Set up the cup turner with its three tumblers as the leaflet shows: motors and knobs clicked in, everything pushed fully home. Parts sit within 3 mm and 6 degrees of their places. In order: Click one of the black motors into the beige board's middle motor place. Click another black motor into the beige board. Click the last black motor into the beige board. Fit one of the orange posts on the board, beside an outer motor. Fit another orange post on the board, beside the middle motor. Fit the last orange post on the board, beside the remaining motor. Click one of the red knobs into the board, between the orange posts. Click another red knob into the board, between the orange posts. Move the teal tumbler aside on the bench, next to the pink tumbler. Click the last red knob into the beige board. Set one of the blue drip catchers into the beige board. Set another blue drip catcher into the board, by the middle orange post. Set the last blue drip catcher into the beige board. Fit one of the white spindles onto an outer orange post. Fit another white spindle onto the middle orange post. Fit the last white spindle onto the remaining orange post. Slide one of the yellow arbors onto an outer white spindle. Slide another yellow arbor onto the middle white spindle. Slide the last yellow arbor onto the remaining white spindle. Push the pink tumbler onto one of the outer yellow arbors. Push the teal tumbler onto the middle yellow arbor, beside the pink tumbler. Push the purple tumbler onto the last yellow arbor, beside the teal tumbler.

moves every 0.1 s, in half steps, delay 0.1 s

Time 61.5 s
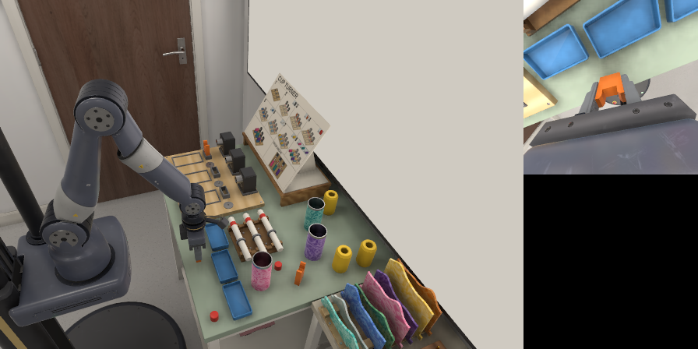C541 R461733430501600500524500403040e419602420

R502488598
R502486603500496500500
R501486605501494501500
R501486605
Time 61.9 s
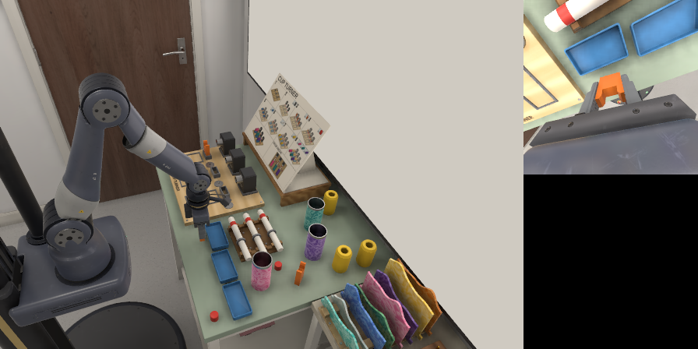C541 R462730451501600499527499404040e418603430

R503486606503496500500
R503486606501496499500
R501488605500496500500
R503486606501494501500
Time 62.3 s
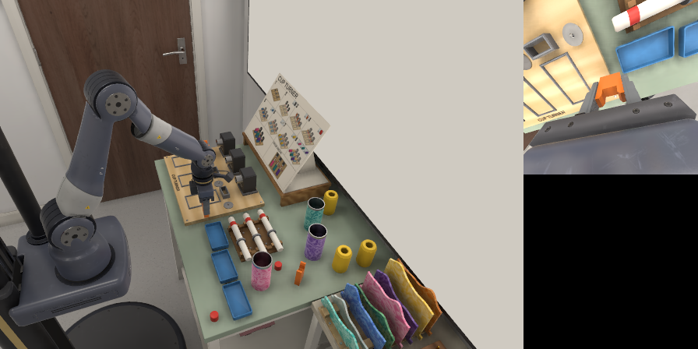C541 R462727475501600499529499404040e418607441

R503486606
R503486606501496499500
R503486606501496499500
R501486605501496501500
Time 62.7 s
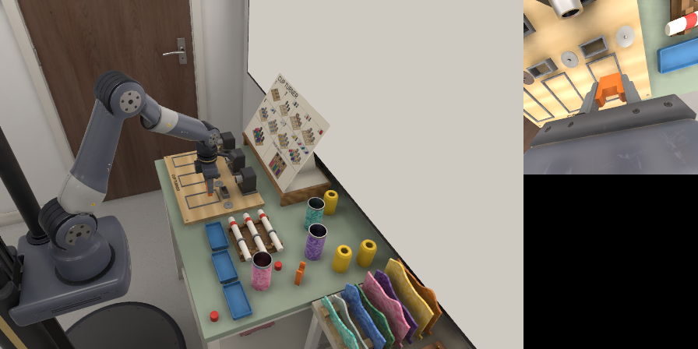C541 R463724499501600499533499406040e419613452

R501486602501496501500
R502486598501496499500
R502488586501496499500
R502494565
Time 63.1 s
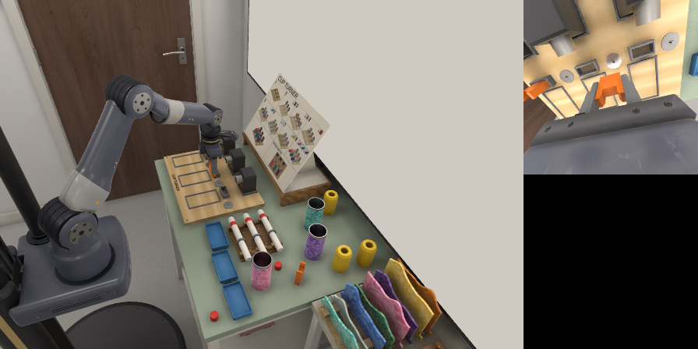C541 R463721521501600500536499407040e420622463

R502504542501498501500
R501514523
R499520507
R499518499501500499500
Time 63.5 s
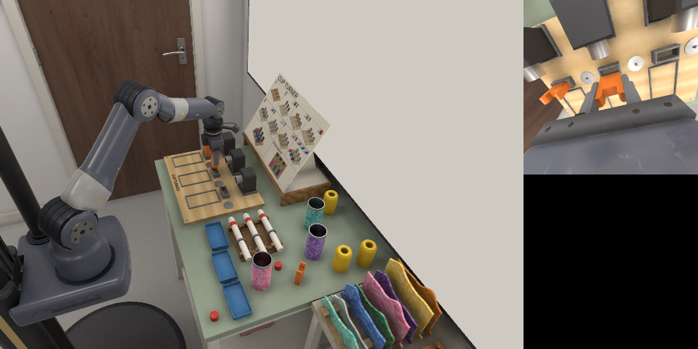C541 R463723530500600500537500407040e422627468

R500510497
R500504497
hold
hold
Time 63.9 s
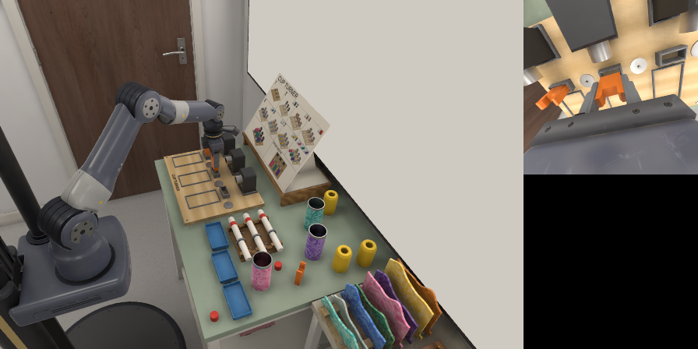C541 R464726530501600500537500407040e422627468

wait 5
R498496496
hold
hold
hold
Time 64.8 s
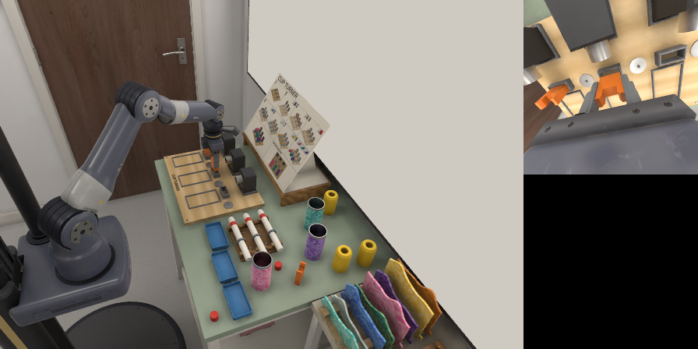C541 R463725530501600500537500407040e422627468

R500502497
R500506497
R500508497500498500500
R500510497
R500518497
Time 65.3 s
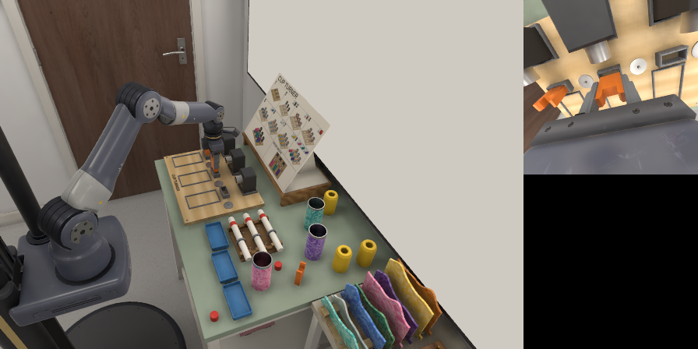C541 R464727530501600500538500407040e422628469

R500524497
R499524499
R497522494499500501500
R497514494
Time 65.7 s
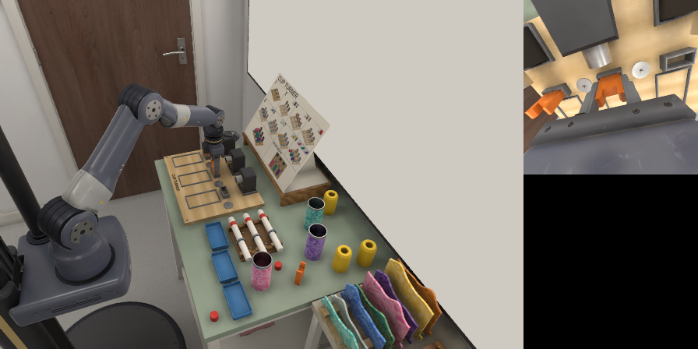C541 R464732530501600500538500407040e423630470

R498508496
hold
hold
R497506494
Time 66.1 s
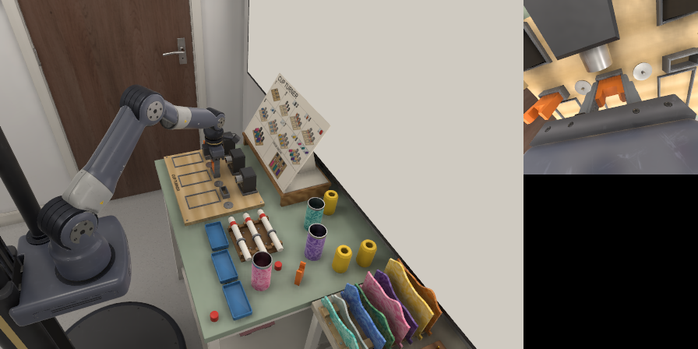C541 R464733530500600500538500407040e423631470

R497510494
hold
R497512494
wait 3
R497512494499500501525
hold
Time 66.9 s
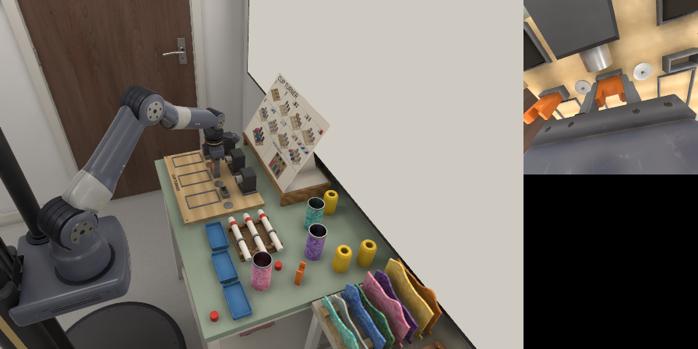C541 R464733530500600500538500407040e424631470

hold
hold
R497504503
hold
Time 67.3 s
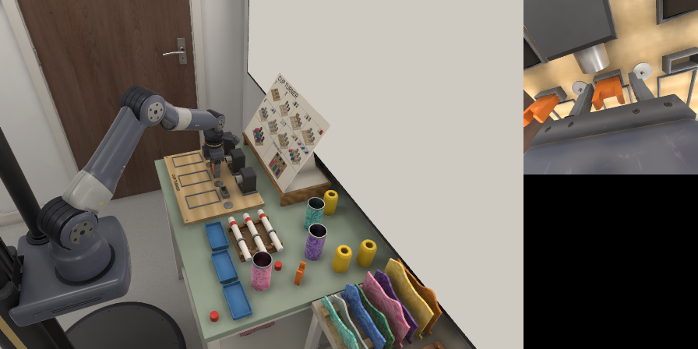C541 R463735530500600500538500407065e424632471

R500486497
R500470497
R501448496
R504428493
